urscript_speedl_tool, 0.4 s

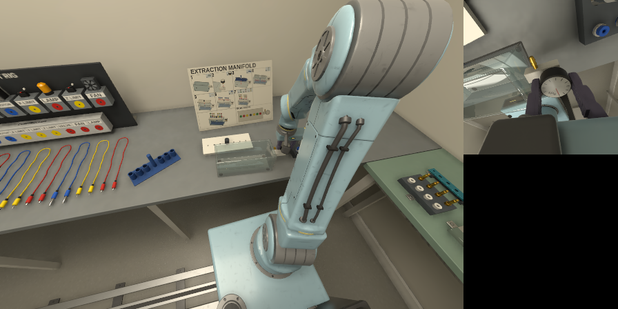R 199 501 435, 0 100 0, 100 0 2, 40. Base. Head -15 52. Camera 608, 0 79 62, 100 0 0

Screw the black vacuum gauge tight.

speedl(in_tool([0.033, 0.011, 0.000, 0.00, 0.00, 1.85]), a=5)
rq_move(125)
set_base([0.000, 0.000, 0.000])
set_head([0.00, 0.00])
